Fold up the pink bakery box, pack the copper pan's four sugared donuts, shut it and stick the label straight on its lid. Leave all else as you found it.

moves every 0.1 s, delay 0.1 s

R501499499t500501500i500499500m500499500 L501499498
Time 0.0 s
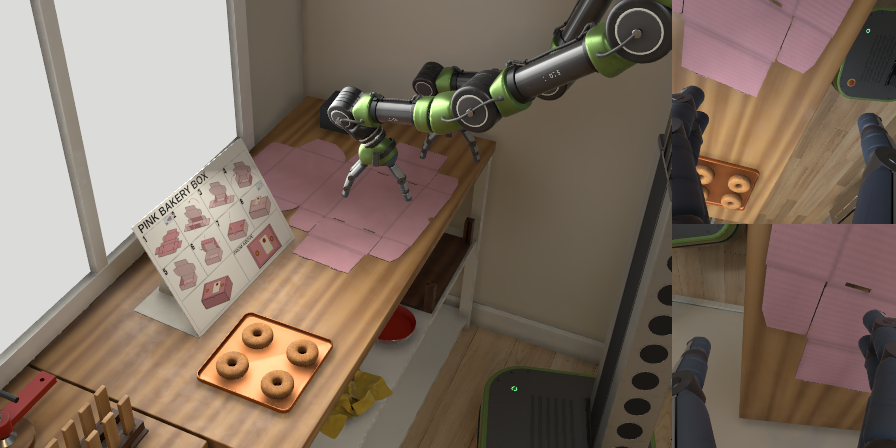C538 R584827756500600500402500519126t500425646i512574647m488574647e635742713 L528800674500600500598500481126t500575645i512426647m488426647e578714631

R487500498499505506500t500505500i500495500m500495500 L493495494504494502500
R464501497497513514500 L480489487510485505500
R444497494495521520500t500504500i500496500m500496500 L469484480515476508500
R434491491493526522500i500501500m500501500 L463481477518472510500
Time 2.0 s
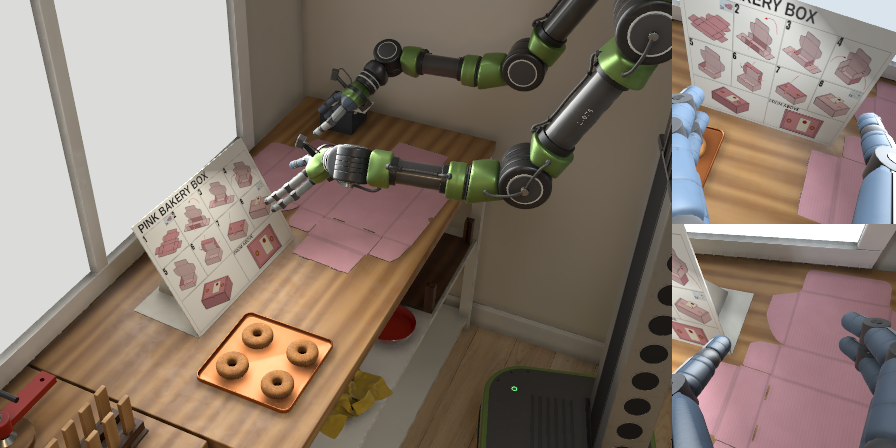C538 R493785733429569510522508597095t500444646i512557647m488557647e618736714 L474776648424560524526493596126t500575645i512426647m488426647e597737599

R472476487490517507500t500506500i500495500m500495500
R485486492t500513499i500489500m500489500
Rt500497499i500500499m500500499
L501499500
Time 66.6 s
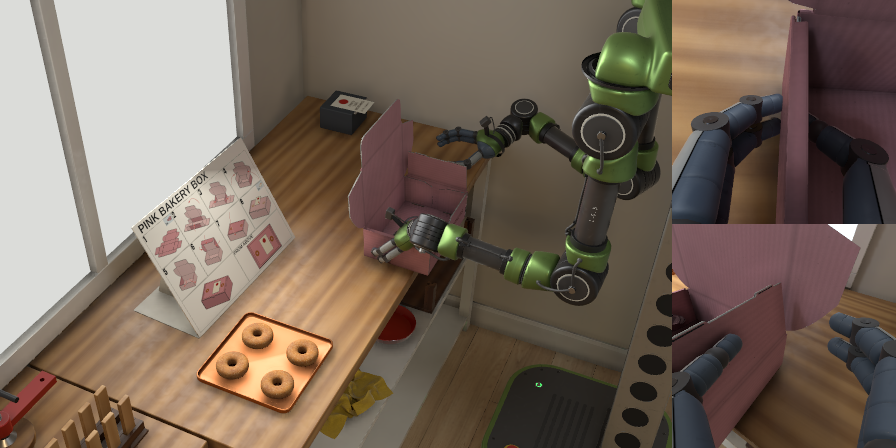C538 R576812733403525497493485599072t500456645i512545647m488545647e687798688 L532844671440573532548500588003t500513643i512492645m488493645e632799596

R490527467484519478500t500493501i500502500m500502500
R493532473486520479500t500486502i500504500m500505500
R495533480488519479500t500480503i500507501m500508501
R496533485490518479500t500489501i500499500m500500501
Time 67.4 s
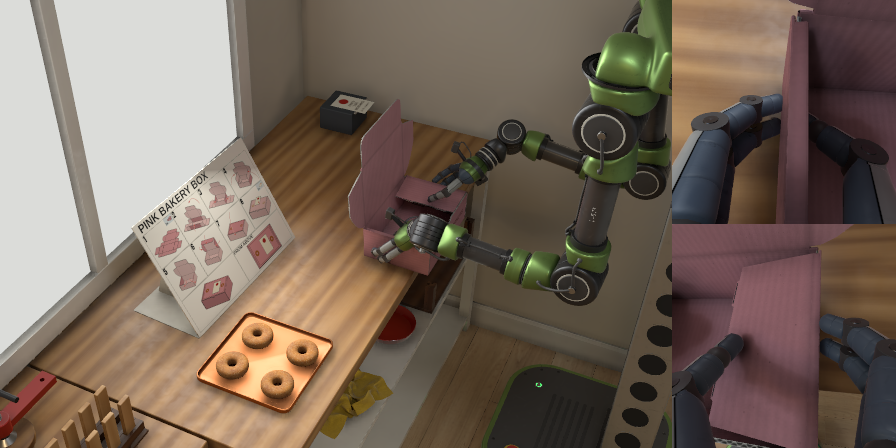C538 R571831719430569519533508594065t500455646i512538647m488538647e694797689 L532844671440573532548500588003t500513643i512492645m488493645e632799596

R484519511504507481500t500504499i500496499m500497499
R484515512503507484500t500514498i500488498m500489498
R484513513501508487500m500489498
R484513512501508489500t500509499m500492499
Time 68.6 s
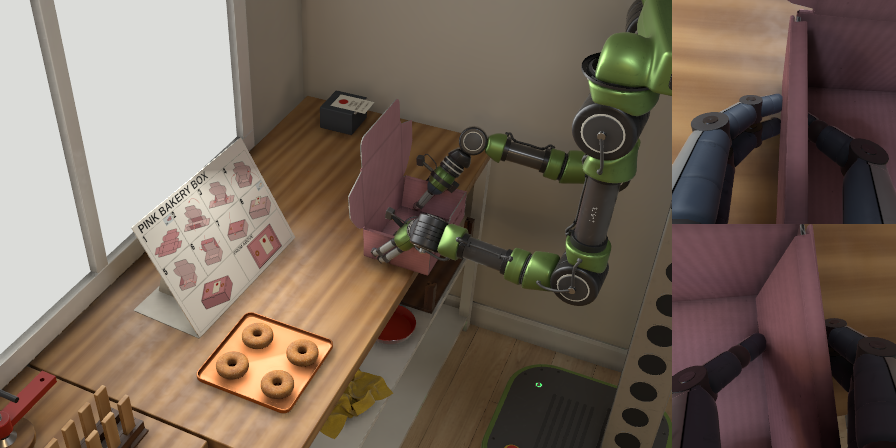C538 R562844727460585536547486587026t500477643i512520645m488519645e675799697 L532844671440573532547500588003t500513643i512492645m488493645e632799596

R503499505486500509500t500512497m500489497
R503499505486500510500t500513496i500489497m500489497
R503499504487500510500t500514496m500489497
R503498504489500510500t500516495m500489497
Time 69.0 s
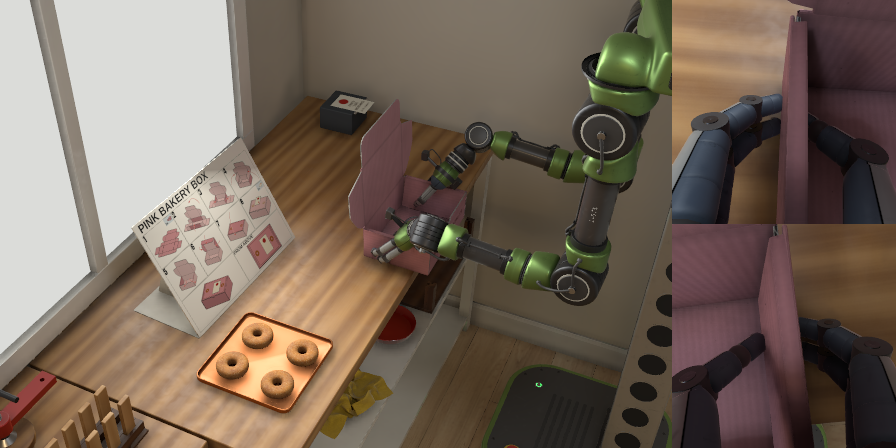C538 R563844728452585523548503588022t500477644i512515645m488516645e677799697 L532844671440573532547500588003t500513643i512492645m488493645e632799596

R502498503491500509500t500518494i500491497m500489497
R502498503494501507500t500519493m500488496
R501498502
Rt500520493i500490497m500486496
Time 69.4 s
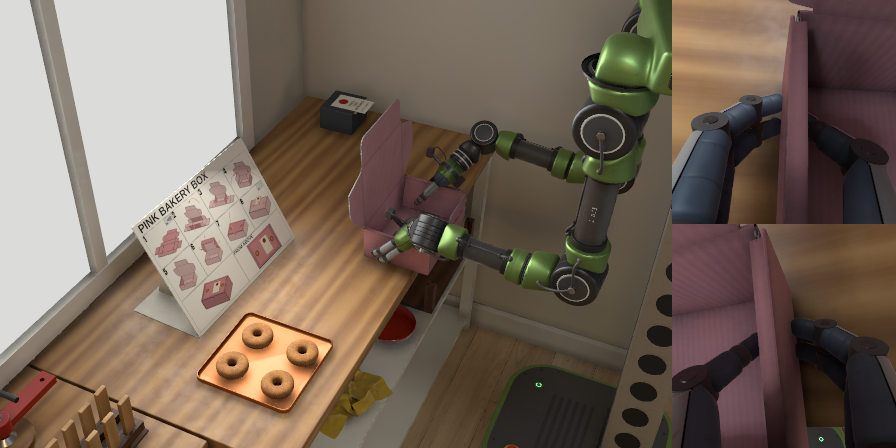C538 R563844729444582514547517587020t500477644i512513644m488515645e679799696 L532844671440573532547500588003t500513643i512492645m488493645e632799596

Rt500520492m500486495
Rt500520492i500489496m500485495
Rt500521491i500488495m500483494
hold
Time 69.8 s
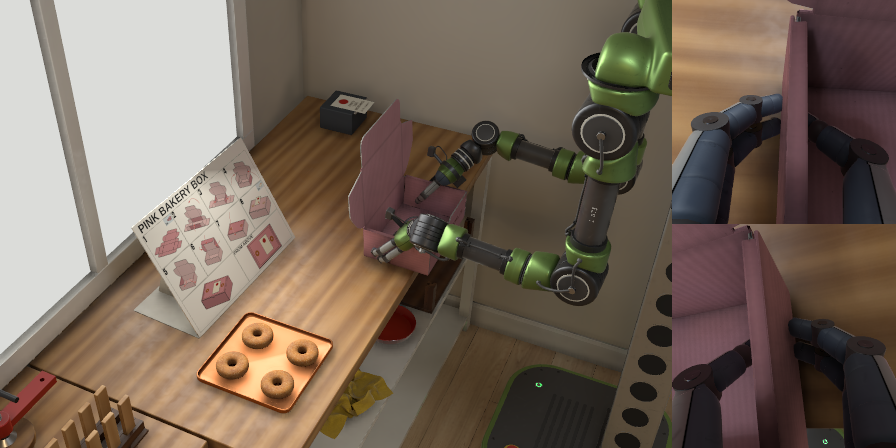C538 R563844729443581514547518586014t500481643i512511644m488513644e679799696 L532844671440573532547500588003t500513643i512492645m488493645e632799596

Rt500520491i500487495m500482494
Rt500519491i500486494m500481493
R500499497501499500500t500512495i500491497m500487496
R499499494507499494500t500501499i500498499m500497499
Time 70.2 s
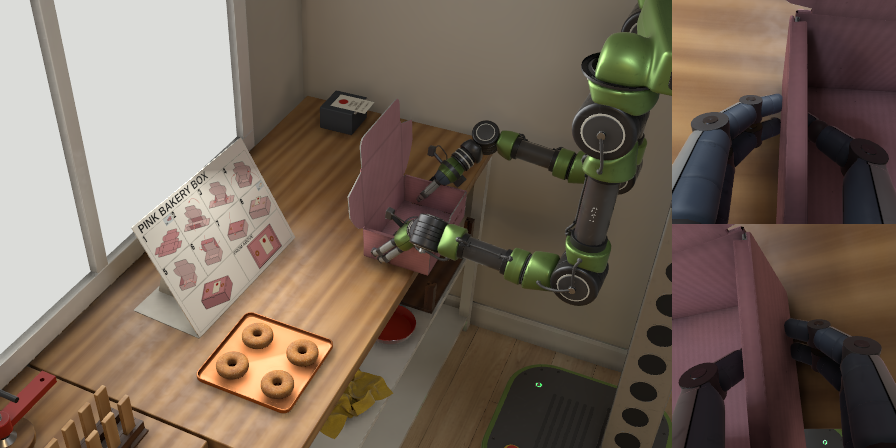C538 R563844730443581514547518586004t500488642i512508644m488511644e679799696 L532844671440573532547500588003t500513643i512492645m488493645e632799596

R497498490514499488500t500498501i500501500m500501500
R496498488519500484500t500496501i500502500m500502500
R495499489520500483500t500498501i500498499m500499499
R495500492517500484500t500497500i500497498m500498498
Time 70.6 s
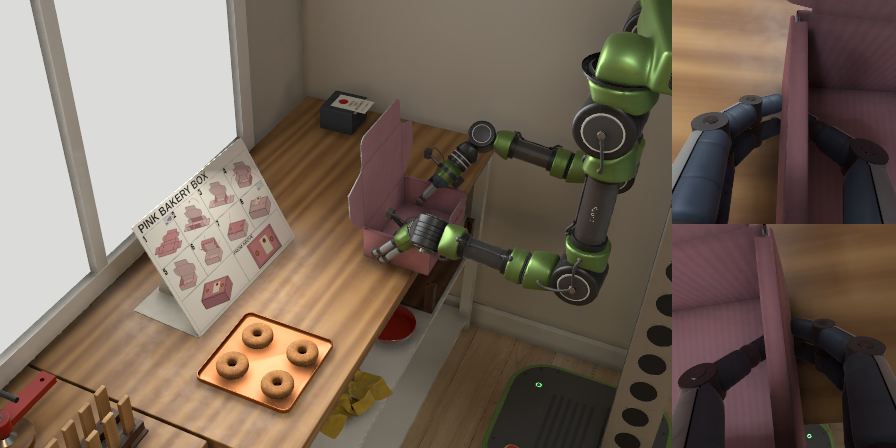C538 R563844728451584524548503588011t500486642i512514646m488515646e678799696 L532844671440573532547500588003t500513643i512492645m488493646e632799596

R496501494513500488500t500496500i500497498m500499498
R498502496509500495500t500498500i500496497
R500503498504499501500t500494503i500499500m500501501
R501502500498499505500t500499502i500496500m500498501 Lt500479489m500516493
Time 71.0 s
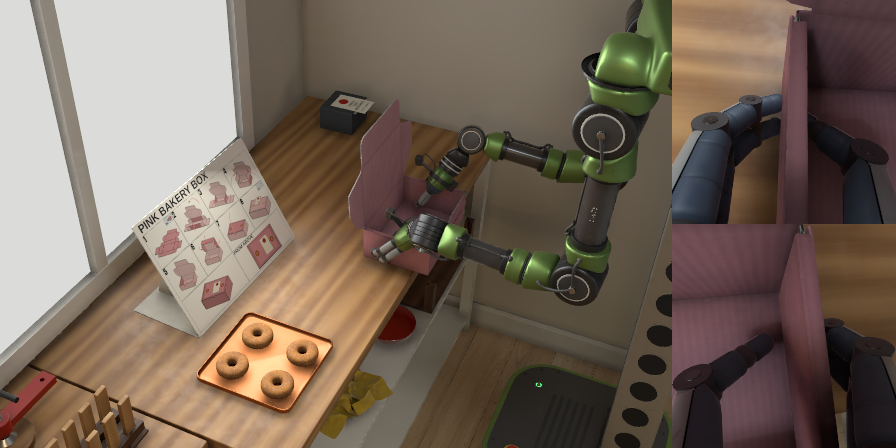C538 R562844727464585538547482586020t500482643i512520646m488519645e673798697 L532844671440573532547500588003t500513643i512492645m488493646e632799596

R502501502492499507500t500505499i500492498m500494499
R503500503488500508500t500515494i500485495m500487496
R503499504485500508500t500515494i500485495m500487495
R503498504484500509500t500515493i500483493m500484494
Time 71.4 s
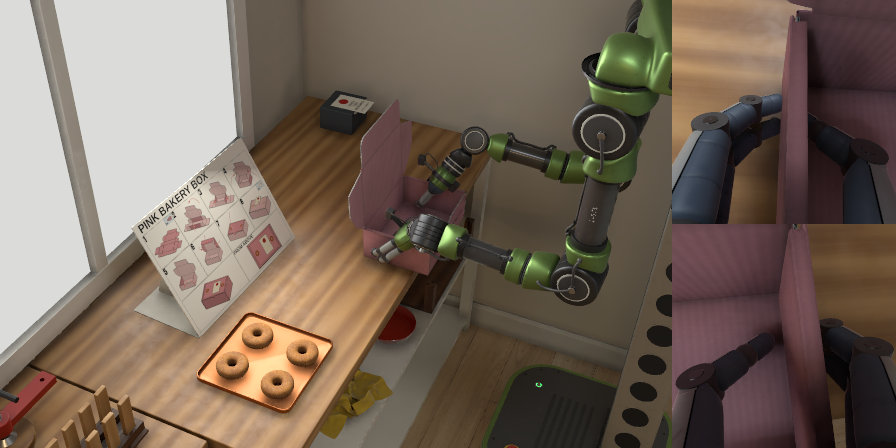C538 R562844728458584533547489587014t500486642i512517646m488517646e676799697 L532844671440573532547500588003t500513643i512492645m488493646e632799596

R503498503484500509500t500507497i500486495m500487495
R502497502485500508500t500511495i500485494m500485494
R502497502487500507500m500485495
R501497502490500505500t500514493i500486494m500484494
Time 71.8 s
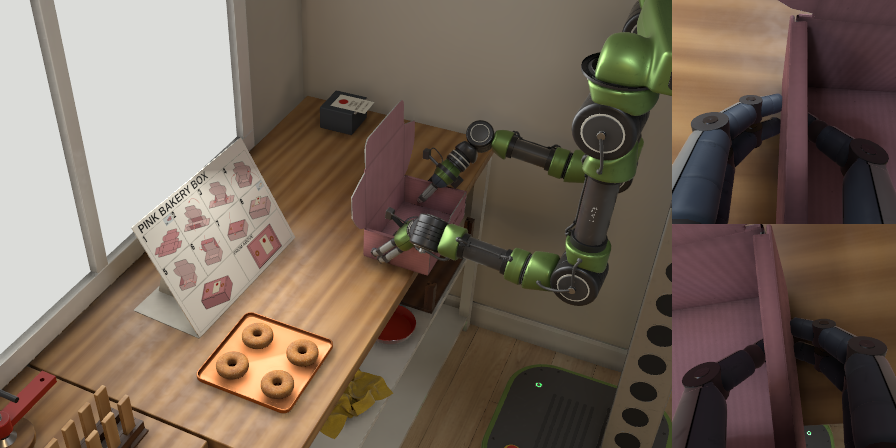C538 R563844729450585519548509588004t500491641i512512644m488514645e677799697 L532844671440573532547500588003t500513643i512492645m488493646e632799596

R501497502493500504500t500516492i500486495m500483494
R501497501496500503500t500517491i500486494m500483493
hold
hold
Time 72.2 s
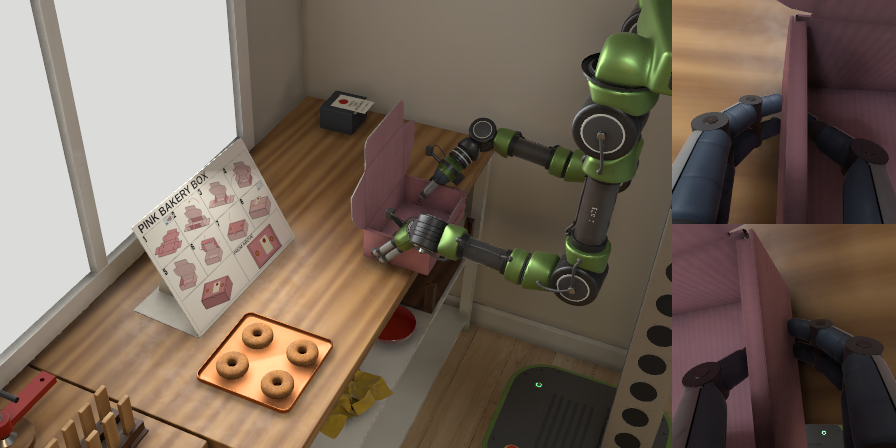C538 R563843729446583511547519586004t500490642i512510645m488513645e677799697 L532844671440573532547500588003t500513643i512492645m488493646e632799596

hold
R500499500501500501500
R497500501509500505500
R494501502518500509500
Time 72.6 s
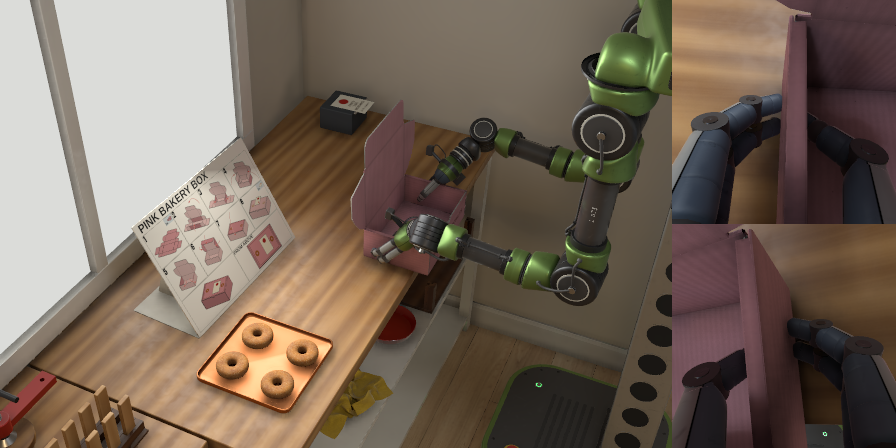C538 R563843729445583511546519587004t500490642i512510644m488513645e677799697 L532844671440573533548499588003t500513643i512492645m488493646e632799596

R494504502521501509500
R497507501519501507500t500519490i500487495m500484494 Lt500484492i500515493m500512495
R499509500513500504500 L502504501t500494498i500505498m500504499
R500511500508500501500 L502503500t500501500i500499500m500499500
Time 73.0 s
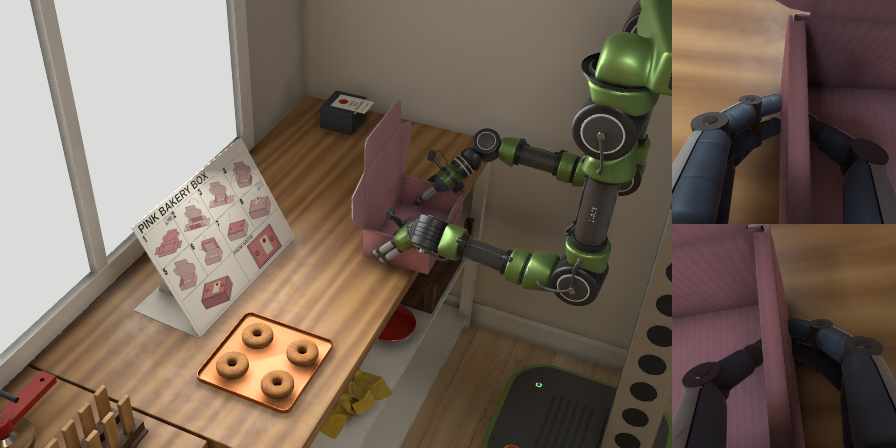C538 R561844730439574528546504589004t500490642i512510645m488511644e682799695 L532844671440573532547500588004t500513643i512492646m488493646e632799596

R500512500 L501502500t500502500i500498500m500498500
Rt500517491i500483492m500484493 L502499500t500500499i500501500m500500499
L510493496499500502500t500500499i500500499m500499500
L520486492498499502500t500503500i500497500m500496500
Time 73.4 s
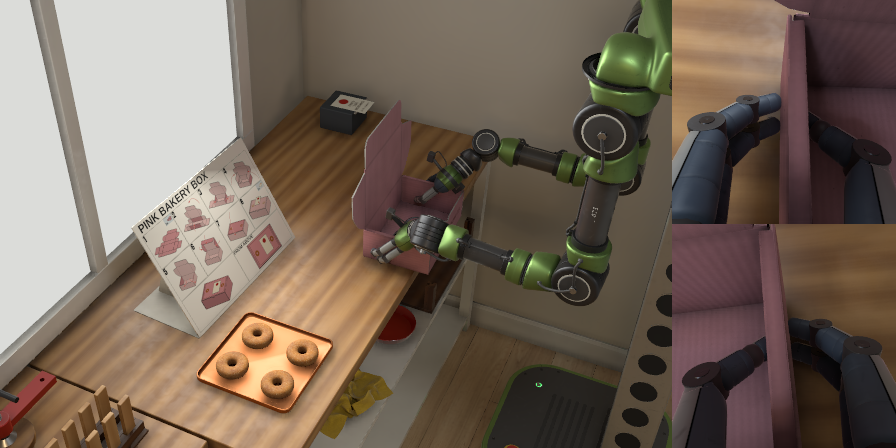C538 R561844730440575529545501590003t500490642i512510645m488511644e681799695 L532844671440573533548500588008t500515643i512490646m488491646e632799596

L527479489497498501500t500516502i500482500m500481500
L529471487497496498500t500511502i500488500m500490500
L525458487500493490500t500514502i500485500m500486500
R500511500 L520445488503490481500t500506501i500494500m500494500
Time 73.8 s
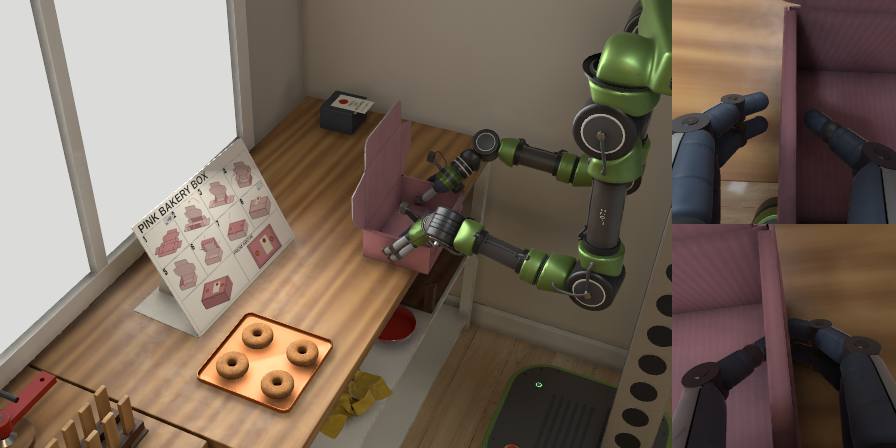C538 R561844730440574529545501589003t500490642i512510645m488510644e681799695 L541837667439574529545502589032t500527644i512477646m488478646e639798591

L512439491506488474500t500513501i500488501m500487501
L504440493507486470500t500506500i500495500m500493500
L497447494508486468500t500510500i500489500m500489500
L492453495508486468500t500503500i500495500m500495500
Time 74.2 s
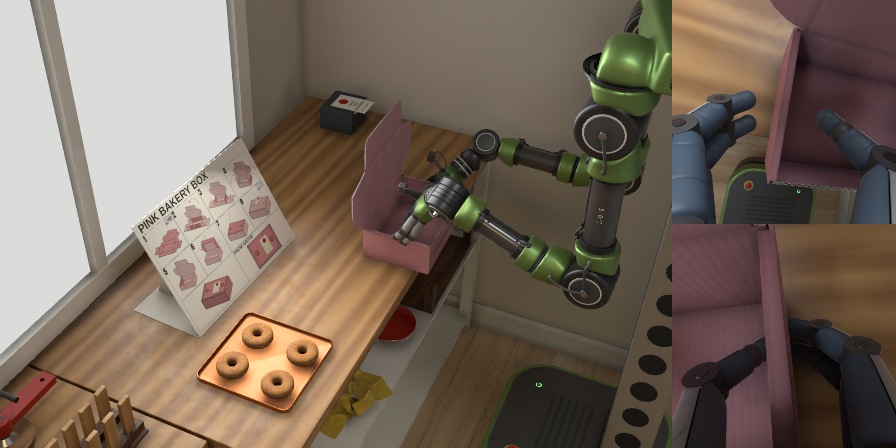C538 R561844730440574529545501589003t500489642i512510645m488510644e681799695 L545818664458586527531486594053t500538645i512468647m488468647e637798593

L488460496508486468500t500503500i500493500m500493500
L485464498509486468500t500501500m500495500
L482468499510486468500
L480470500511487468500t500502500i500497500m500497500
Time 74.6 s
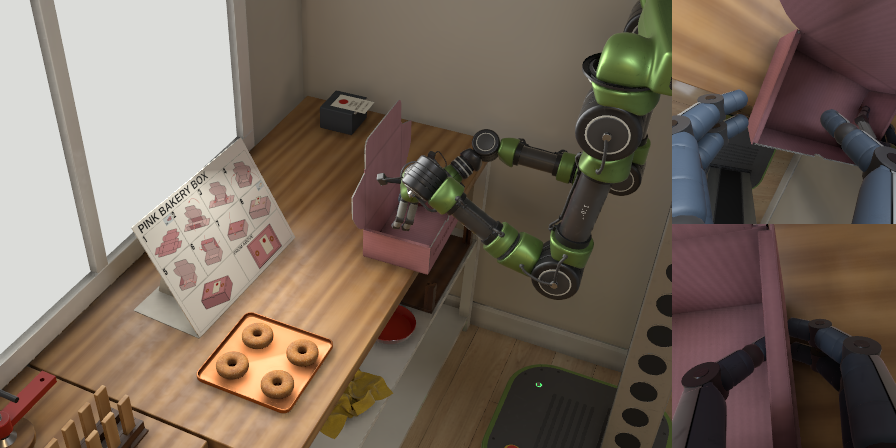C538 R561844730440575529545501589003t500490642i512510645m488510644e681799695 L542805663486594532508469595063t500541645i512461646m488461647e622798600

L477471500512487468500
L475472502513487469500
L472472504515488471500
L469473507518488472500t500499500
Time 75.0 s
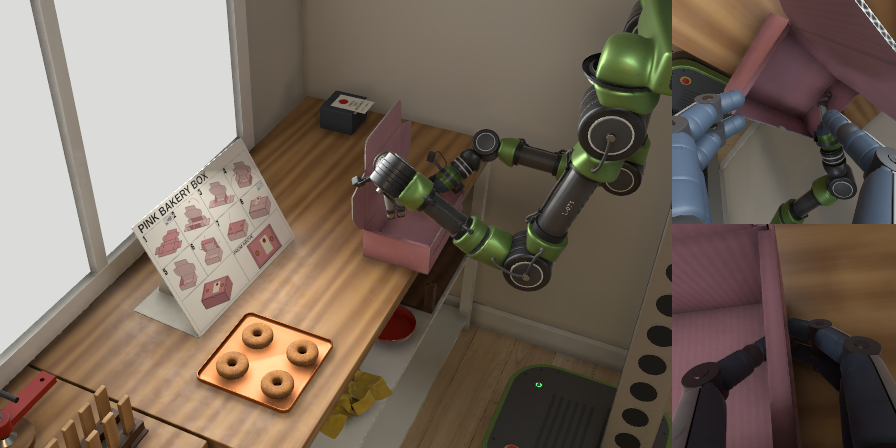C538 R561844730440575529545501589003t500490642i512510645m488510644e681799695 L536796664514589544481459589067t500543645i512459646m488459647e606795604

L466474510522489475500
L462476513524489477500i500501500m500501500
L460477515526489478500
L463480517526489480500
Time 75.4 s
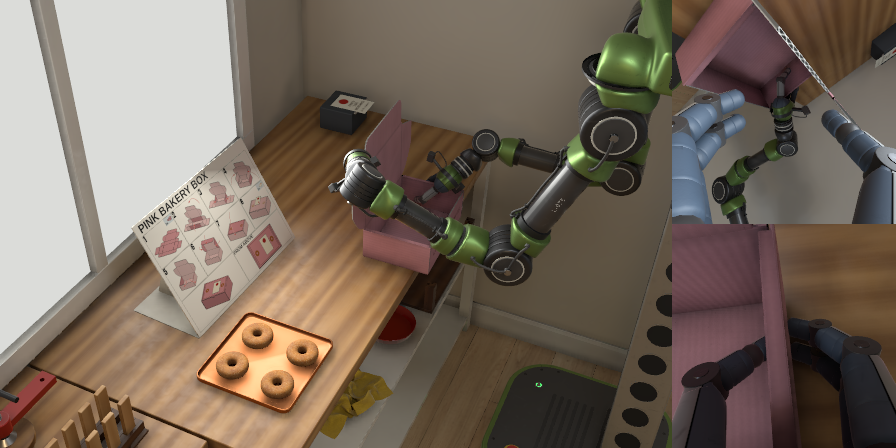C538 R561844730440575529545501589003t500490642i512510645m488510644e681799695 L525787667530569566457448574066t500542645i512459646m488459647e595791603

L479486526521491488500
L499493536516494498500
L516498543513497508500
L523501542512499515500i500499500m500499500
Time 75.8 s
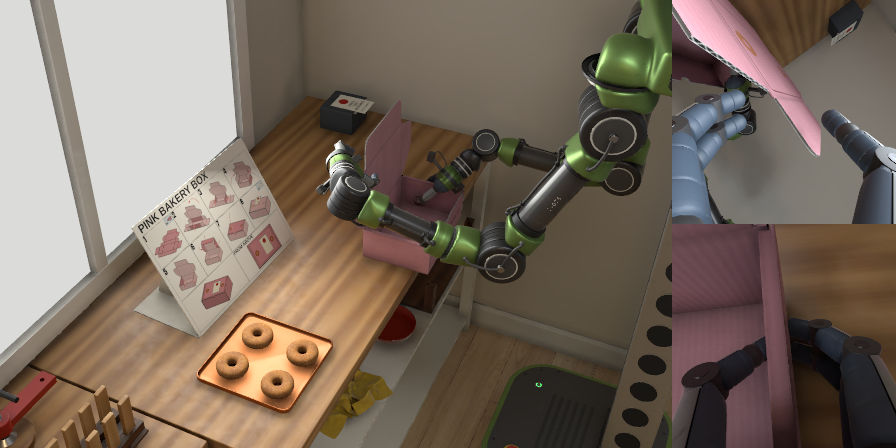C538 R561844730440575529545501589003t500490642i512510645m488510644e681799695 L519782677531548582444439557065t500542645i512459647m488459647e591790604

L523501530514501522500
L520502516516503527500t500501500
L516502503517504531500
L514503495516505533500m500499500
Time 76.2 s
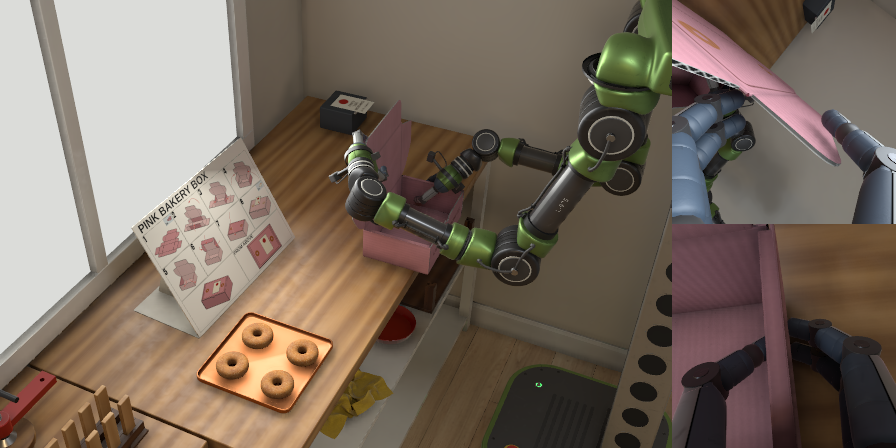C538 R561844730440575529545501589003t500490642i512510645m488510644e681799695 L526782686522541589463419546066t500542645i512459646m488459647e600793605

L514503492514506535500t500501500
L515503492511506536500t500501500i500499500m500499500
L516504494506505537500t500501500i500499500
L518504496501504537500t500502500i500498500m500499500
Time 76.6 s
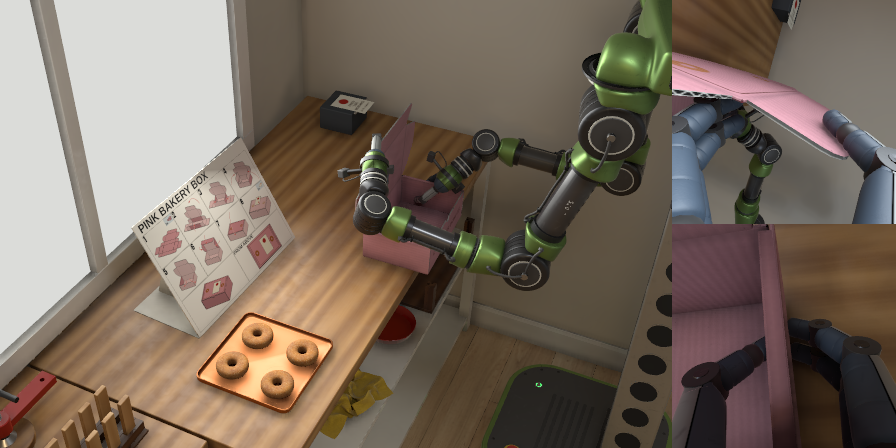C538 R561844730440575529545501589003t500490642i512510645m488510644e681799695 L531783684513533593499406534068t500543645i512458647m488458647e605795604

L519505498497503538500
L520506499493502538500t500502500i500498500m500498500
L520507499491502538500
L519509499489501538500t500501500i500499500m500498500
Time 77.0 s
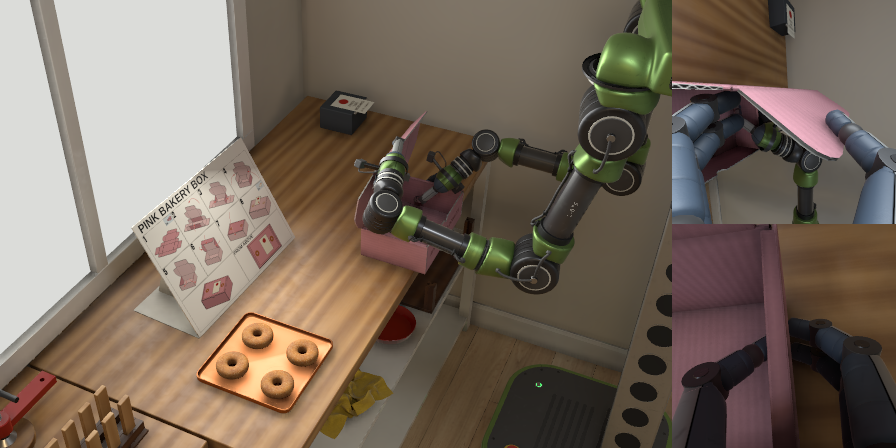C538 R561844730441574530546500589003t500490642i512510645m488510644e681799695 L537785683501539592537414536073t500546645i512455647m488457647e610796602

L517511498488502538500
L515512496486502538500t500501500i500499500m500498500
L512513492485499537500i500498500
L507515488485495535500t500502500i500496500m500497500
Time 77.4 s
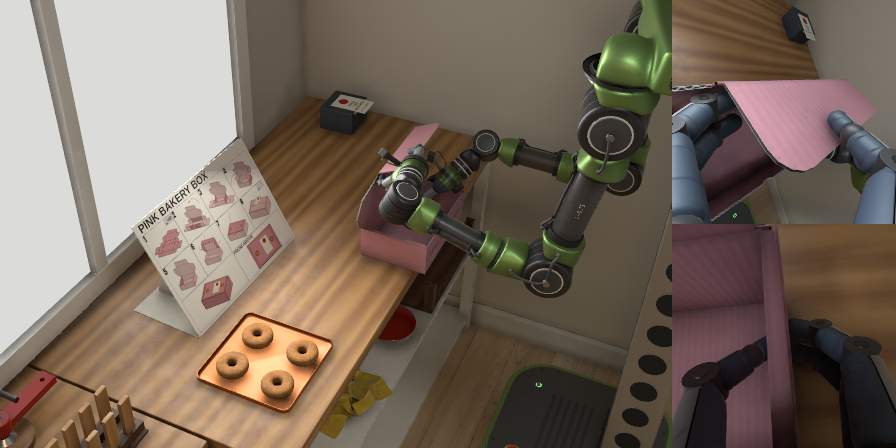C538 R561844730441574531546500589003t500490642i512510645m488510644e681799695 L542788681484548586568442545075t500547645i512456647m488455647e616797601

L499517484485488531500i500495500m500498500
L491518483486483527500t500501501i500494500m500497500
L486517487488481519500i500494500m500498500
L486514490491482511500t500501501i500494500m500494500
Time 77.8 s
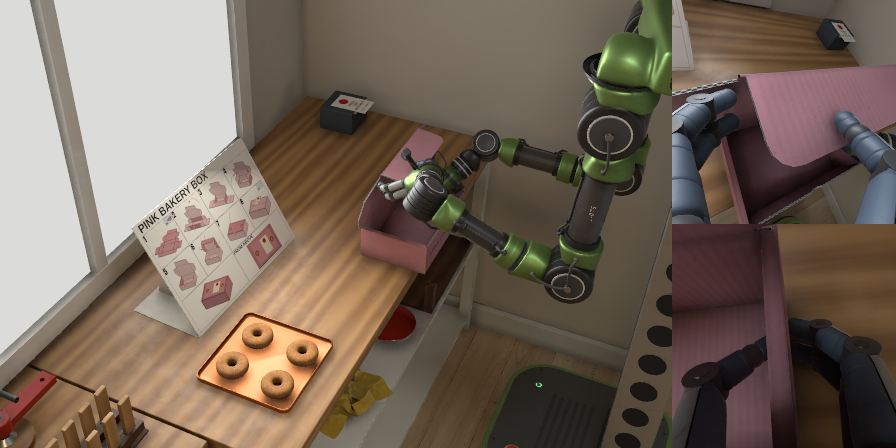C538 R561844730441574531546500589003t500490642i512510645m488510644e681799695 L542793676456550575576475561085t500554645i512451647m488453647e627799598

L494507482495486504500i500497500m500495500
L502500469497492501500t500501501i500496500m500494500
L501499456
L493502451t500501500i500496500m500495500
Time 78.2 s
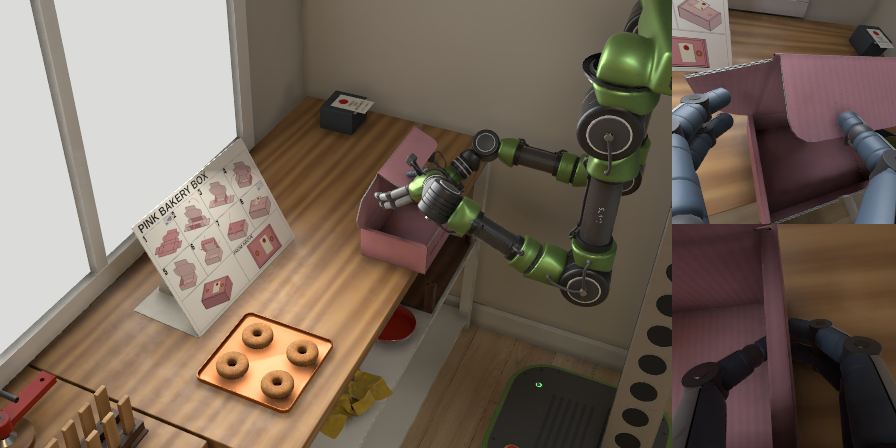C538 R561844730441574531546500589003t500490642i512510645m488510644e681799695 L540794669444551565568483571094t500558646i512447647m488447647e635799595

R500507499 L482512453502503495500i500497500
R500503499 L474518459505508491500t500501500i500497500m500497500
R500499499 L473519468508510489500m500498500
R500496499502500504500 L477516477508510489500
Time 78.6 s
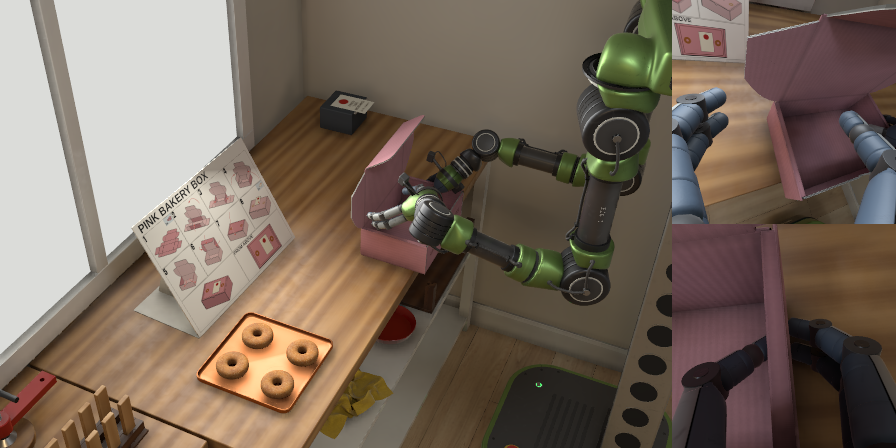C538 R561844730441575531546500589003t500490642i512510645m488510644e681799695 L535798655450552569570477568098t500559646i512443647m488443647e634799596

L486510486505507492500i500499500
R502497499
Rt500516492i500486493m500487494 L499501497
Rt500511496i500490496m500491497
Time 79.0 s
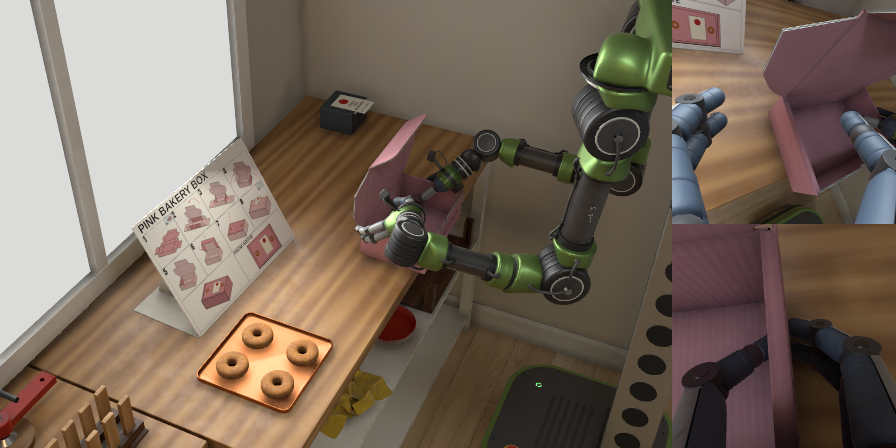C538 R561843730439573531546500589003t500490642i512510645m488510644e683799694 L530801650460551576573468560100t500559646i512442647m488442647e624798597

hold
R500500500
Rt500512495i500488495m500489496
hold
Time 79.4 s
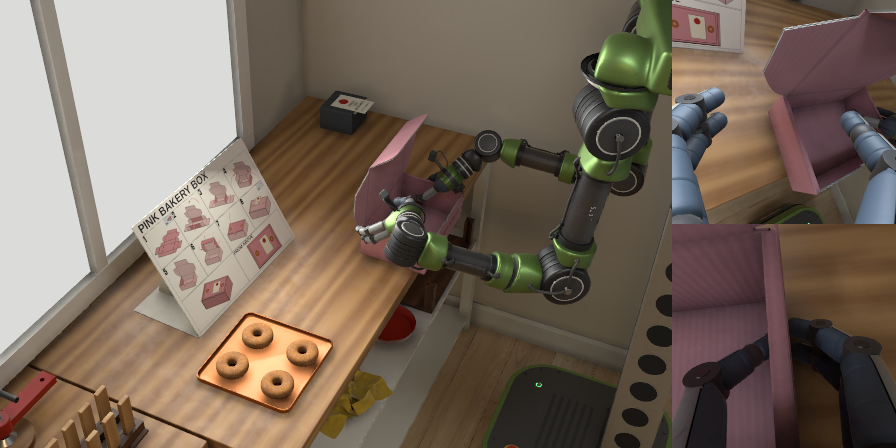C538 R561843730439572532546500589004t500489642i512510645m488511645e683799694 L530801650460552576573467560100t500559646i512442647m488442647e623798597

L502499500
hold
hold
L502500500
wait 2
B503503504
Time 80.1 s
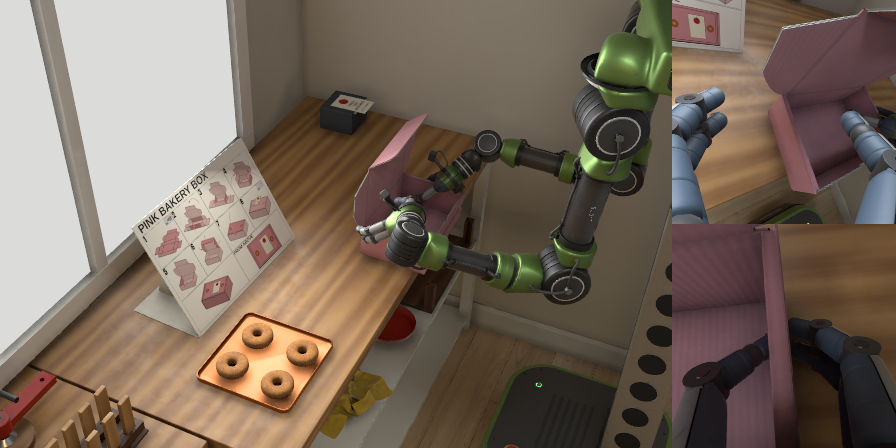C538 R561843730439572532546500589004t500489642i512510645m488511645e683799694 L530801650460552576573468561100t500559646i512442647m488442647e624798597

B510512513
B520524527
B528535538
B533541544
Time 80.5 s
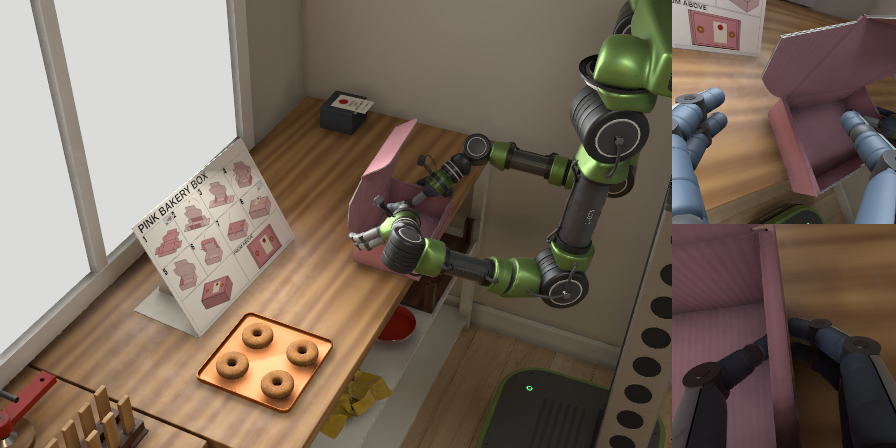C538 R550843721436572528541501591004t500489642i512510645m488511645e675799692 L523800640455552573569468565100t500559646i512442647m488442647e620798592

B533542544
Rt500514494i500487495m500487495 B529536539
Rt500517492i500485494m500485494 B520525528
Rt500520490i500483492m500483492 B509512514
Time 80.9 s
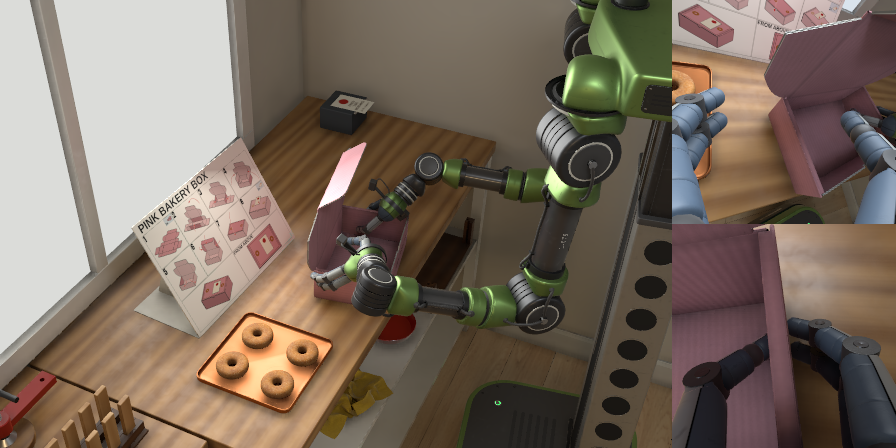C538 R519843694435573520529500596004t500489643i512510646m488511645e648799682 L502802610448552568561467572100t500559646i512442647m488442647e606798576

Rt500520489
Rt500520489i500482491m500482491
Rt500520490m500482492
Rt500514494i500487494m500487495
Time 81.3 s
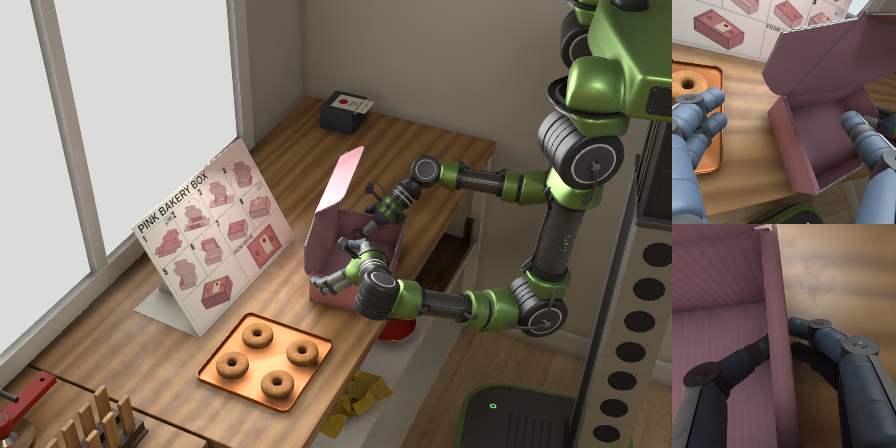C538 R518843692434572519528500596003t500490642i512510646m488510645e644799679 L503801608446552567560468573100t500559646i512442647m488442647e605798573

Rt500513494i500488494m500488495
Rt500514493i500487494
Rt500517492i500485493m500485493
Rt500519490i500483492m500483492
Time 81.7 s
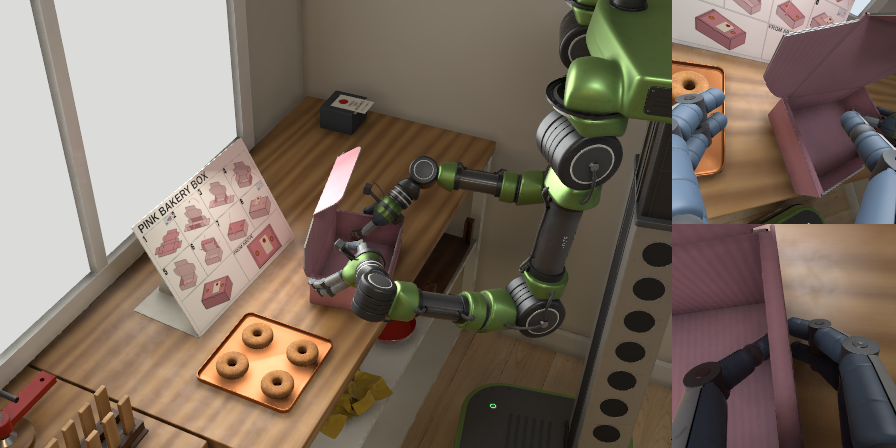C538 R517843692434573519528500596004t500489643i512510646m488511645e644799680 L502802607446552567560467573100t500559646i512442647m488442647e604798573

Rt500521489i500482491m500482491
hold
hold
R490499502500500500500t500518490i500484492m500484492 L483508497494497496500
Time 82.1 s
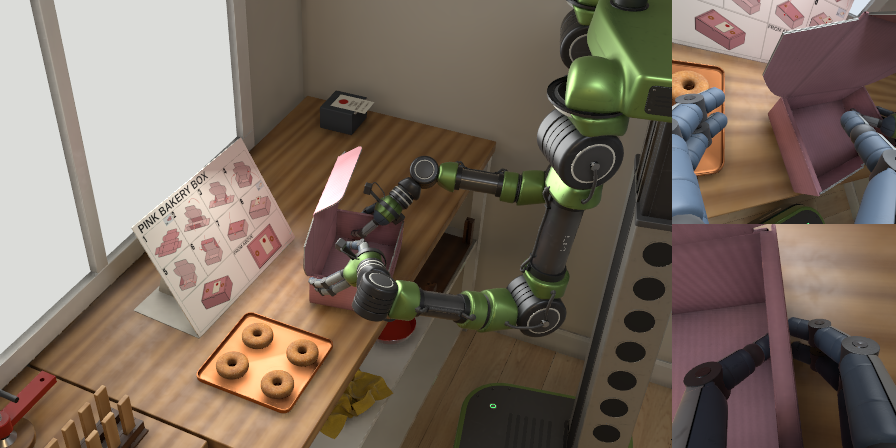C538 R517843692434573519528500596003t500490643i512510646m488510645e644799680 L502801607446552567560468573100t500559646i512442647m488442647e604798573

R480499505t500514493i500487494m500487494 L466516494487493493500t500495500i500504500m500504500
R470499507t500513494i500488495 L451523491482490490500t500498500i500503500m500503500
R467501508t500516492i500486493m500485493 L445526490480489489500t500496500i500504500m500504500
R467501508t500518491i500484492m500483492 L445526490479489488500t500496500i500504500m500504500
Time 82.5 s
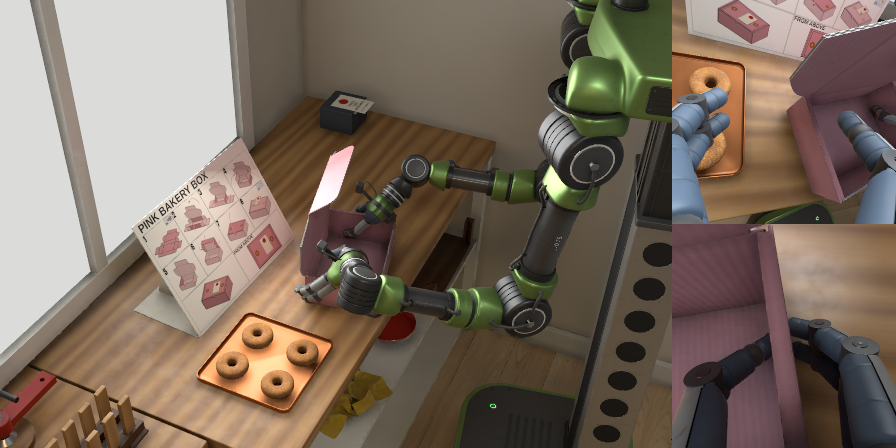C538 R511843693434573519528500596004t500490643i512510646m488511645e638799681 L491807605446564555552474581095t500557646i512445647m488445647e597798572

R469501507t500520489i500482491m500481491 L445526490479489488500i500504500m500504500
R474501506500500502500 L446526490478489488500t500496500i500504500m500504500
R479501505 L447525491479489489500t500496500i500505500m500505500
R487502504 L454521492482490490500t500496500
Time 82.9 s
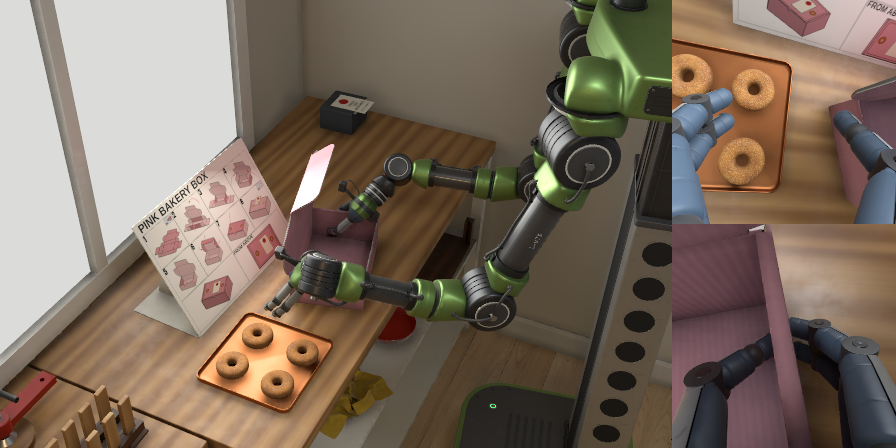C538 R501844696434573519528500596003t500490642i512510646m488511645e628798683 L473817602451582531539488591086t500552646i512449647m488449647e580793572

R493502502500500501500t500515493i500486494m500485494 L464516494486492493500t500499500i500501500m500501500
R499501501t500505498i500495498m500495498 L478510496491495496500t500491500i500507500m500507500
R502497500500499500500t500499500i500501500m500501500 Lt500498500i500502500m500502500
R510482499499499499500t500498500i500502500m500502500 Lt500492500i500507500m500507500
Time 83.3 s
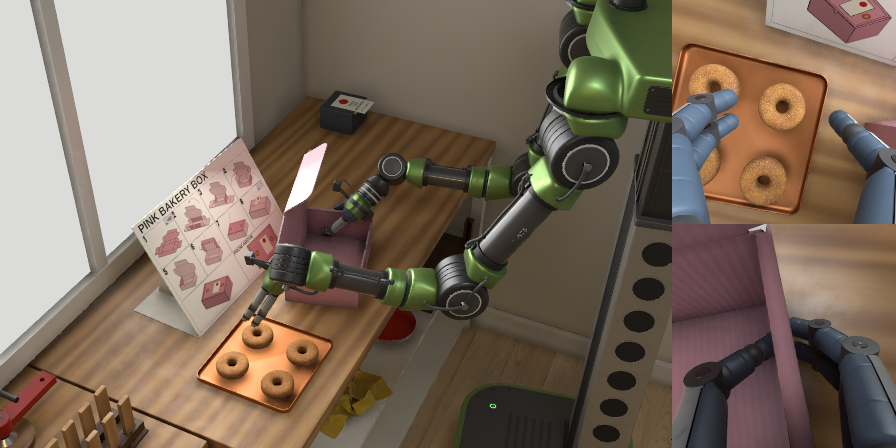C538 R498844696434573519528500596005t500489643i512510646m488512646e624797684 L462823599456589515531499595075t500546646i512454647m488454647e566787574

R519464498499500496500t500500499i500500499m500499500 Lt500503500i500498500m500498500
R529449497498502492500t500499500i500500499m500500499
R534443499498504488500t500497500i500503500m500503500 L502498500500500500500
R534441506495501491500t500483502i500517501m500515500
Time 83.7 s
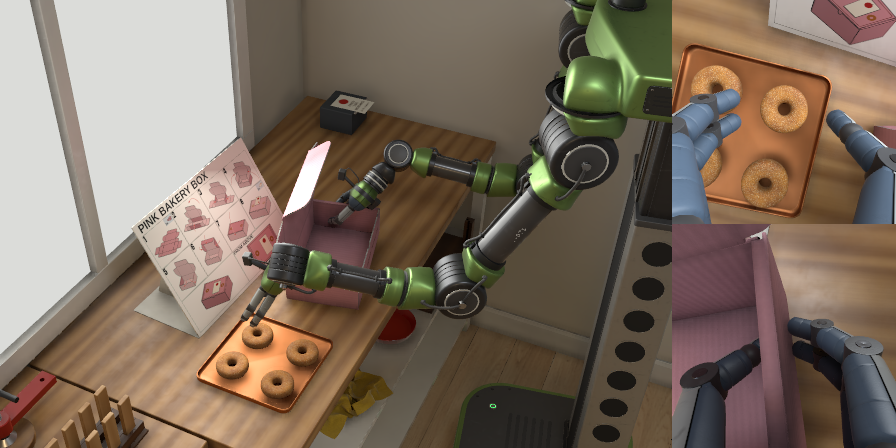C538 R504833696439577518528500596009t500487643i512512646m488514646e627798683 L461823599456589514530500595076t500547646i512454647m488454647e566787574

R530442514492497496500t500488502i500508500m500508500
R520448524488489506500t500484502i500513500m500512500
R511455532485483516500t500494501i500505500m500504500
R504462537483479523500t500489501i500513501m500511501
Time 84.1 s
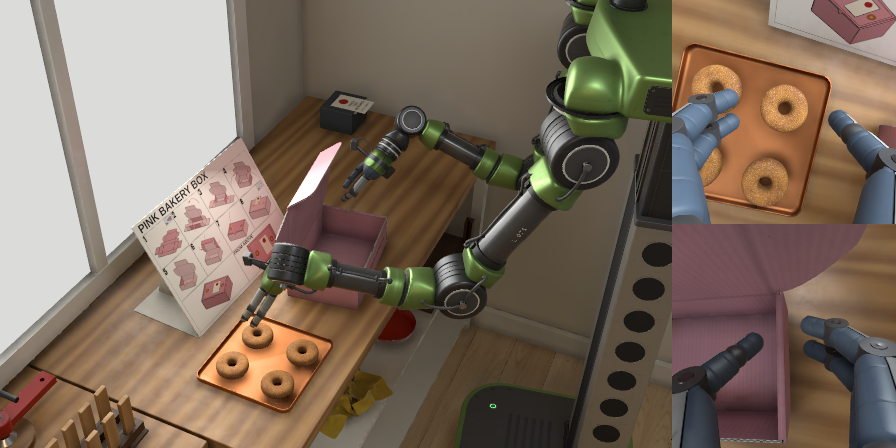C538 R513815700439579508523508597036t500471645i512524646m488525646e629798684 L461823599457589514530500595078t500548646i512453647m488453647e565787574

R500466538482479526500t500496500i500506500m500505500
R498471534485482524500t500488500i500512500m500512500
R499476527488486519500t500483500i500517500m500517500 L501500500
R500484517493491512500t500476500i500524500m500524500
